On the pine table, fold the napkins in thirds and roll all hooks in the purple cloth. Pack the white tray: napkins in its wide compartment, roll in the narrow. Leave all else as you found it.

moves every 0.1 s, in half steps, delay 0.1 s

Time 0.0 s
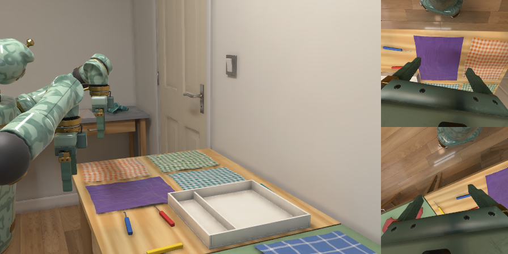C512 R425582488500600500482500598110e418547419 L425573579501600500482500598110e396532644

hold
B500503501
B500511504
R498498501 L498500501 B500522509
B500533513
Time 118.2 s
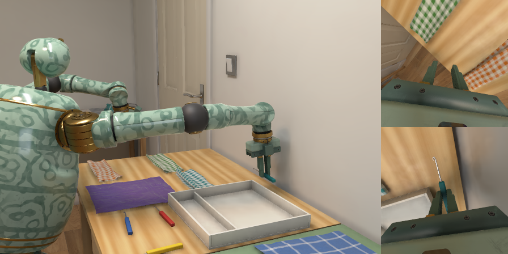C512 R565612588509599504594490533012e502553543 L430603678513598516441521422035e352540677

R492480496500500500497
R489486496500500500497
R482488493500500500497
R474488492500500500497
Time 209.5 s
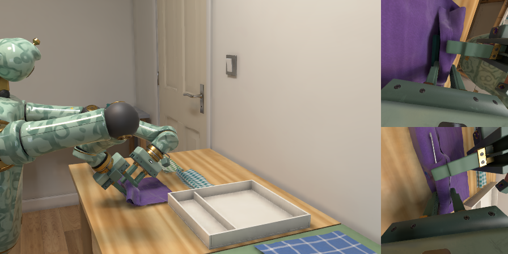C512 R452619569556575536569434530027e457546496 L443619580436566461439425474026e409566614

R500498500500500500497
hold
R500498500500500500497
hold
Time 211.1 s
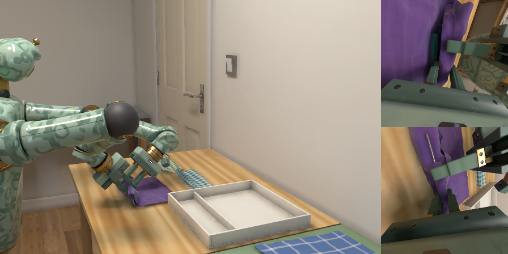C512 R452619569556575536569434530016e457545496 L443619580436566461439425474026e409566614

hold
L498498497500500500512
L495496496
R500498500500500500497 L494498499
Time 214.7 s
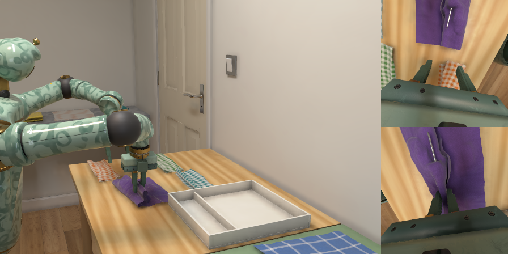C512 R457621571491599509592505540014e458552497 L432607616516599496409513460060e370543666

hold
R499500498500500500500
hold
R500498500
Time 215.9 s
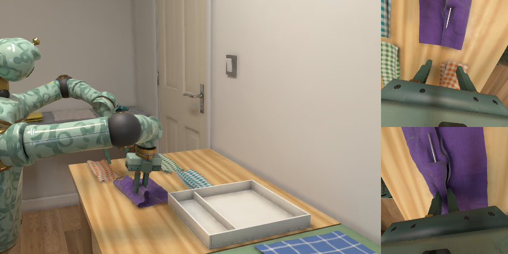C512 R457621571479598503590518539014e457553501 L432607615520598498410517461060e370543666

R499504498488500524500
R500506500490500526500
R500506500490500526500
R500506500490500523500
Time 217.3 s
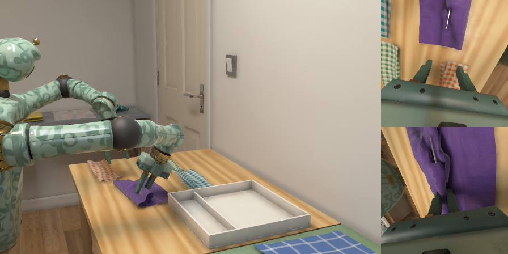C512 R458622571453588492581547535014e455558512 L432607615520598498410517461060e370543666

R499504498
R499506498
R499508498
R500498500
hold
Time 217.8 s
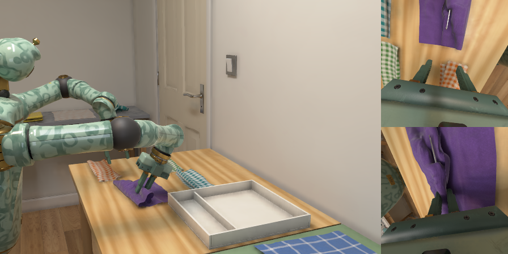C512 R457622571452588492581547535014e455558512 L432607615520598498410517461060e370543666

hold
R499500498
hold
hold
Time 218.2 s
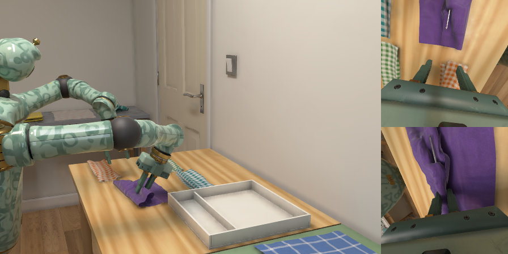C512 R458622571453588492581547535014e455558512 L432607615520598498410517461060e370543666

hold
R496498498502500499500
R492496496502500496516
R491494495502500496500
R491494495502500496522
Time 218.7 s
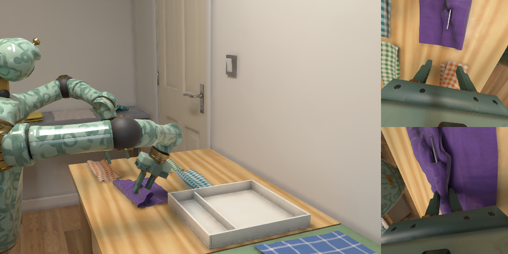C512 R456622571455589493582545536030e456557510 L432607615520598498410517461060e370543666

R492492496502500496500
R492492496502500496515
R490494497502500496500
R492496496502500493500
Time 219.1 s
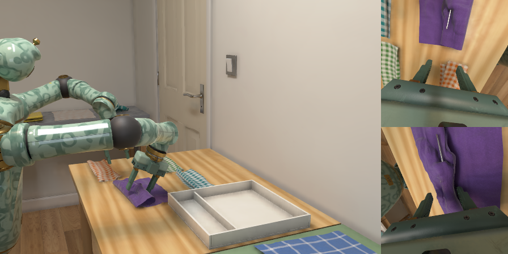C512 R455621570457590494583542536060e456556507 L432607615520598498410517461060e370543666

R495500496506500485500
R496502498508500478500
R497504500512500476500
R498504501513500475500
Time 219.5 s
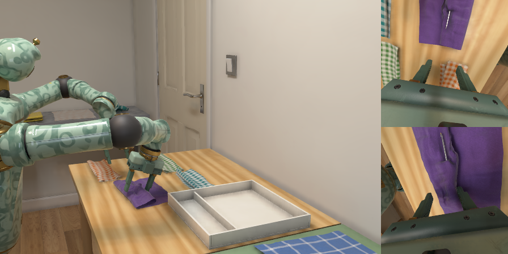C512 R454621570470596499588528538060e457554501 L432607615520598498410517461060e370543666

R499504498513500475500
R499504498510500474500
R497506500510500474500
R498506501512500476500
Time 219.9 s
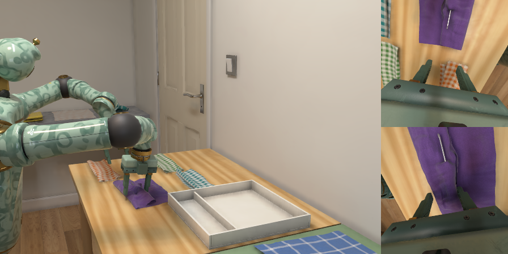C512 R454623570489599507592507539060e458552496 L432607615520598498410517461060e370543666

hold
R499500498504500495500
hold
hold
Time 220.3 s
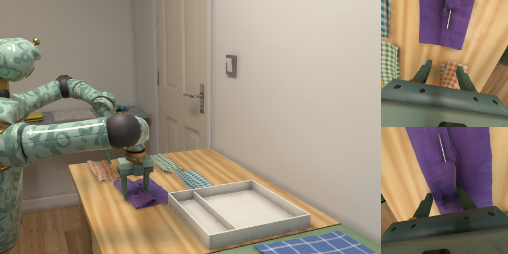C512 R454623570496599511592499540060e458552494 L432607615520598498410517461060e370543666

hold
R500500500
R500504500
R499506498
R499506498
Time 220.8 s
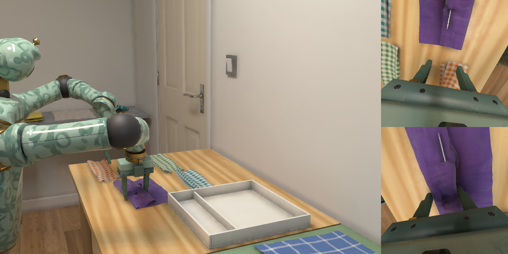C512 R454624570496599511592500540060e458552494 L432607615520598498410517461060e370543666

R499506498
R497506500
hold
hold
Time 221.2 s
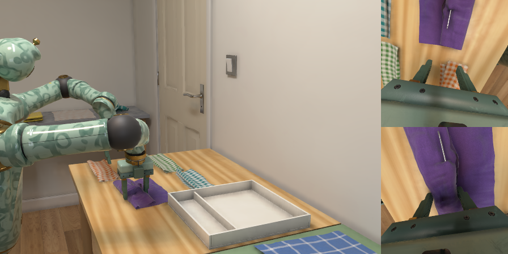C512 R454625570496599511592500540060e458553494 L432607615520598498410517461060e370543666

R500500500
hold
hold
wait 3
R499496498500500500509 L522502498496500511497
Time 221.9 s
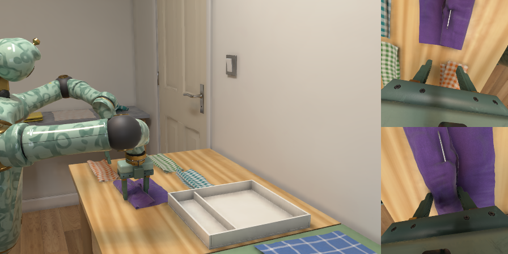C512 R454626570496599511592500540060e458553495 L432607615520598498410517461060e370543666

R496496498500500500513 L546508497490500520500
R498496497 L558510496490500523497
L554510494492500522500
R497496502 L549510492492500522497
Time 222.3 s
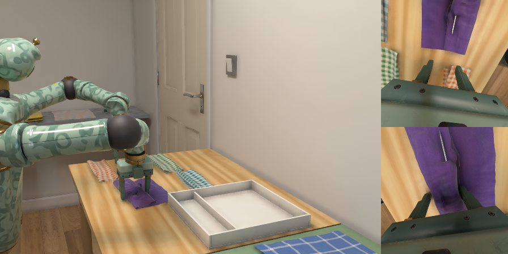C512 R454625569496599511592500540073e458553494 L441609615506599492408502460053e381545659

R496498505 L547512489492500519500
R496500508 L544512489492500516497
R493500511 L539512485494500515500
R491498512 L532510480494500512497
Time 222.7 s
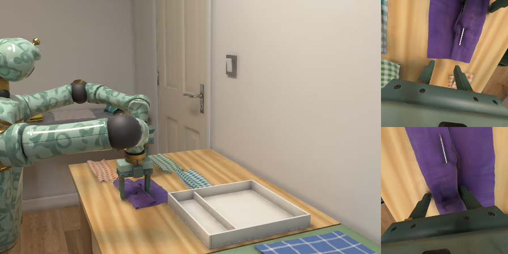C512 R453625571496599511592500540073e458553496 L451612613492599485409486461047e392548649

R493498513 L530512477494500512500
R493498513 L528514474496500511497
R494498512 L526516468496500508500
R495498509 L526514462498500507497
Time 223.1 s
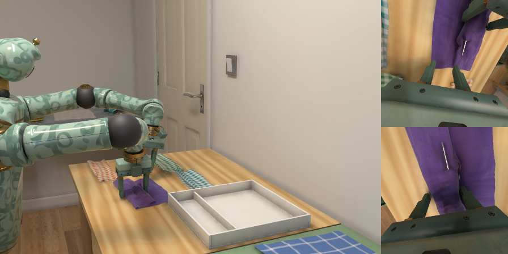C512 R452625574496599510592500540073e457553499 L458615608482597482411476461041e400552638

R495498506 L527516459498500507500
L524516459498500507497
L522518463496498505500
L515518471498498504497
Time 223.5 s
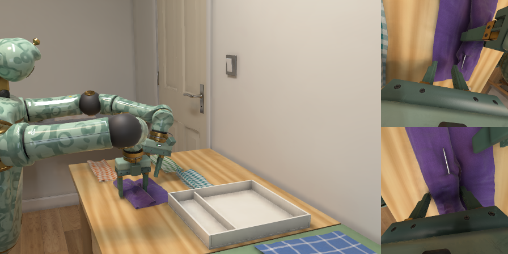C512 R451625575496599511592500540073e457553500 L463618599477595479412471462035e406557625

L511518479
L506516488500500500497
L502514493
L500514497499500498497
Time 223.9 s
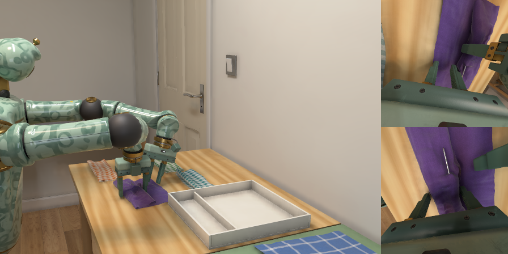C512 R451625575496599511592500540073e457553499 L465622595476595478413469462029e408561619

L499514498
L500508500500500500497
hold
R500500500 L497504500500500500497
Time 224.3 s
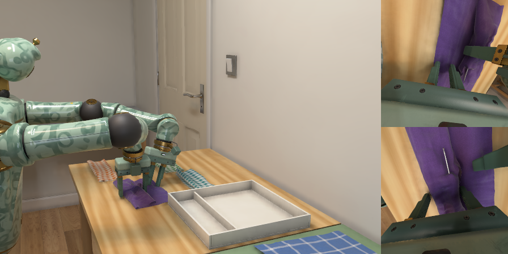C512 R451625575496599511592500540073e457553499 L466624595476595478413469462023e408562618

L497502500
L497502500500500500497
hold
L499500498500500500497
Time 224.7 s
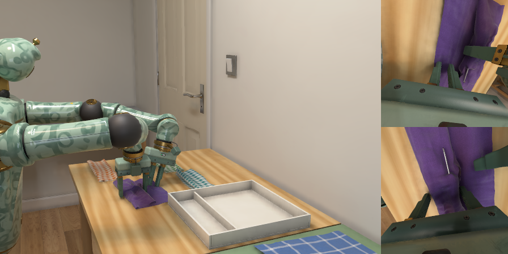C512 R451625575496599511592500540073e457553500 L465624595476595478413469462017e408562619

hold
L500500500500500500497
hold
L497502500500500500497
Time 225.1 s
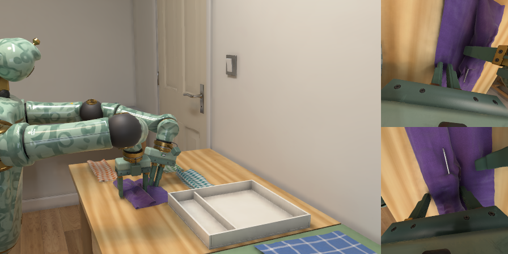C512 R451625575496599511592500540073e457553500 L466624595476595478413469462011e408562619

hold
L497502500500500500497
L499504498
hold
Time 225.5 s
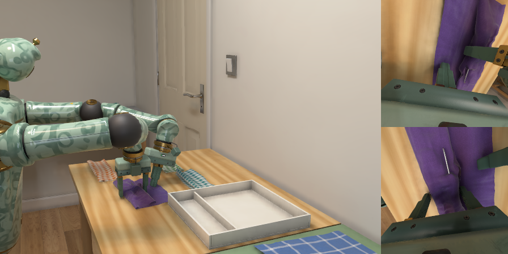C512 R451625575496599511592500540073e457553500 L465625595476595478413469462000e408562619

hold
R496500498
R492500496
R491498495 L499502498
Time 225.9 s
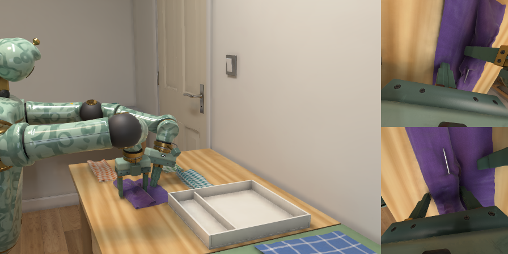C512 R451625575496599511592500540073e457553499 L465625595476595478413469462000e408562619

R491498495500500500497 L499504498
R491498495
R488500494
R489500496
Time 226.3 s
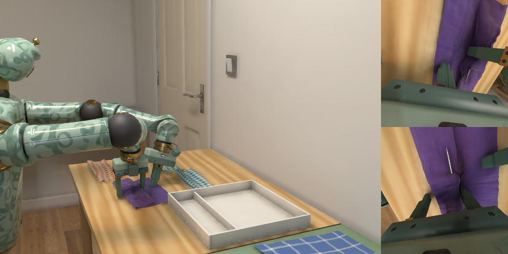C512 R449625573496599511592500540070e458553498 L465625595476595478413469461000e408562619

R491500495
R491498495
R491498495500500500497
R491498495
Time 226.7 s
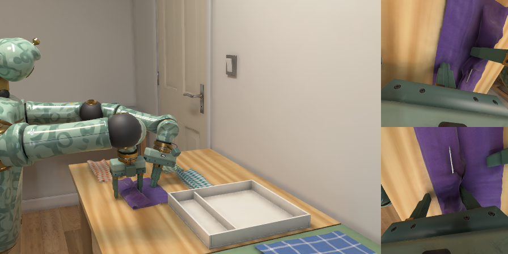C512 R447625572496599511592500540070e458553498 L465625595476595478413469461000e408562619

R491500495
hold
hold
hold
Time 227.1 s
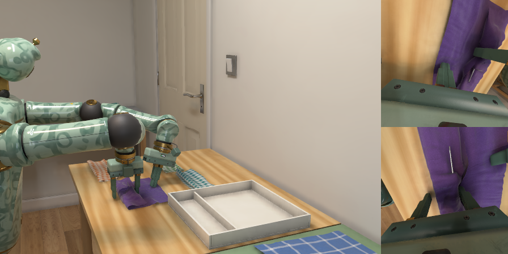C512 R446625572496599511592500540067e458553497 L465625595476595478413469461000e408562619

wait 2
R497498500
R495498496500500500496
hold
R496500495
R495500496
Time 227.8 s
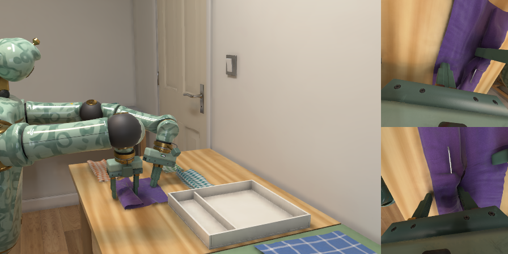C512 R445625571496599511592500540063e458552497 L465625595476595478413469461000e408562619

R495500496500500500497
R495500496
R495500496500500500497
R495498496
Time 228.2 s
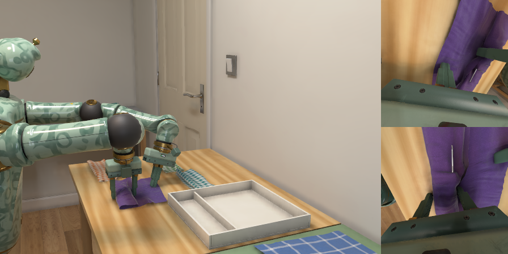C512 R444625570496599511592499539057e458552496 L465625595476595478413469461000e408562619

R495498496498500501497
hold
L497504500
hold
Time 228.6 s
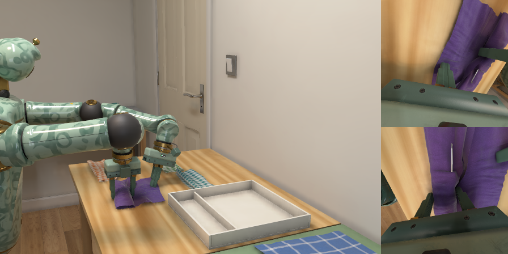C512 R443625570496599510592500539055e458552496 L465625595476595478413469462000e408562619

hold
R499502498
L500502500
R499502498 L500494503
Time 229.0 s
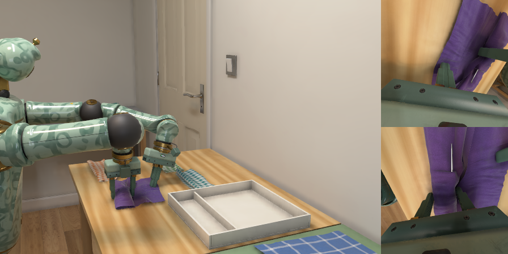C512 R443625570496599510592500539055e458553496 L465625595476595478413469462000e408562619

R497502500 L499482506
L497470510
L495462514500500500506
R500500500 L491466517502500499500
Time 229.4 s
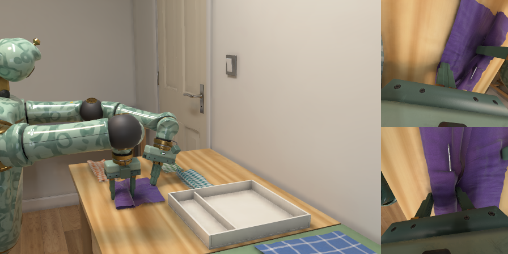C512 R443626570495599510592500539054e458553496 L465621596476595478413469462000e407559621

R500500500502500499497 L487472523502500496507
R500500500502500499509 L483474531502500493500
R500498500500500500497 L477476538502500493510
L471478545504500492500
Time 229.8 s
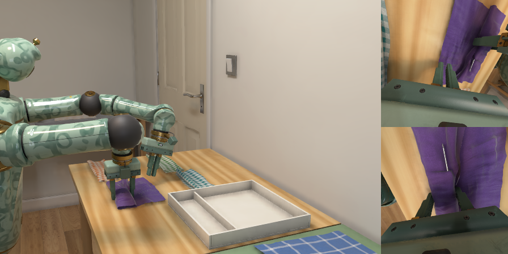C512 R443626570496599511592500539052e458553496 L462615602480596480412473461018e403553632

R497500500500500500497 L466478551506500488512
R497500500 L461480558506500485500
L461482558506500485500
L475490537
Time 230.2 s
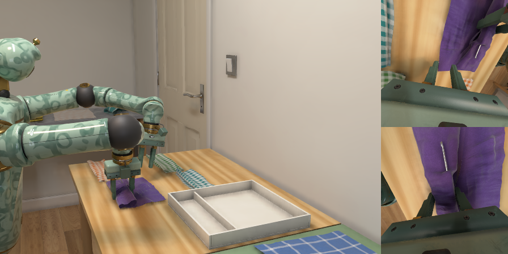C512 R443626570495599511592500539048e458553496 L455611613489598484410483460030e392548648

hold
L499500498500502500500
hold
L497498500500500500500
